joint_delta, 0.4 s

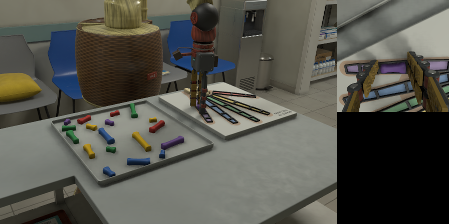R joints 19 28 34 88 0 30 -69, 572 -184 862, 0 0 -100, -76 65 0, 54. Torso joints 278. Base. Camera 1137 -1062 1289, -57 72 -40, 78 63 2

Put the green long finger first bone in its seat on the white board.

R500494498503500504500499 B500500500
